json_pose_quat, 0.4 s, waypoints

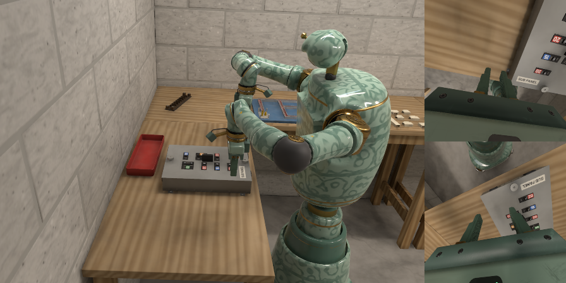R 357 -86 1067, 0 1 -100, 18 98 1, 60. L 410 192 1012, 0 0 -100, 0 -100 0, 22. Base. Camera 506 1212 1661, -2 -88 -47, -100 0 4
{"right": {"position": [0.357, -0.086, 1.067], "rotation": [0.002, 0.091, 0.996, 0.005], "gripper": 0.060}, "left": {"position": [0.410, 0.192, 1.012], "rotation": [0.000, 1.000, -0.001, 0.002], "gripper": 0.022}, "base": [0.000, 0.000, 0.000]}

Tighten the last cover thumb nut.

{"done": true}
